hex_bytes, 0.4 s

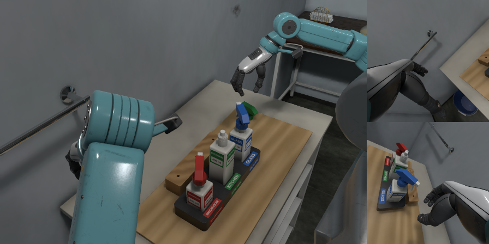R 188 539 843, 1 100 -1, -98 0 -20, 33, tips 15 23 125, 21 71 126, 5 71 125. L -151 406 348, 0 100 0, 76 0 -65, 96, tips 15 12 123, 21 -106 124, 4 -106 125. Base. Camera 764, -2 62 79, 100 4 0

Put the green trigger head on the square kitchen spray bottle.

4E9631AD281280A504A62800800800800800800800800800800800800800800800000800800800800800800800800800800800800
